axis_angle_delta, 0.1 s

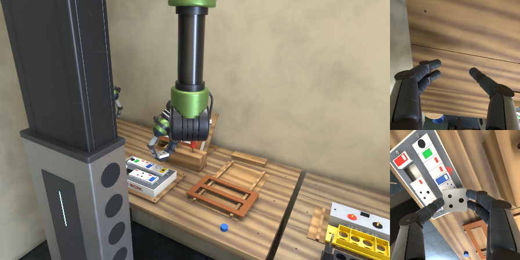R 273 11 125, -1 13 -99, 92 -39 -6, 39, tips 0 -28 145, 12 28 146, -12 28 146. L 471 470 123, 0 0 -100, 9 -100 0, 54, tips 0 36 146, 12 -34 147, -12 -35 147. Base. Camera -527 -574 676, 80 44 -41, 49 -87 3

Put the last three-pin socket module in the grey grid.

right position: -5.4 6.6 -1.1; rotation: 0.29 -0.13 0.95 15.0; gripper: 2.4; thumb: 0.0 1.3 -0.3; index: 0.0 -1.1 -0.2; middle: 0.0 -1.2 -0.3
left position: 0.0 0.0 0.0; gripper: 5.4; thumb: 0.0 0.0 0.0; index: 0.0 0.0 0.0; middle: 0.0 0.0 0.0
base: 0.0 0.0 0.0
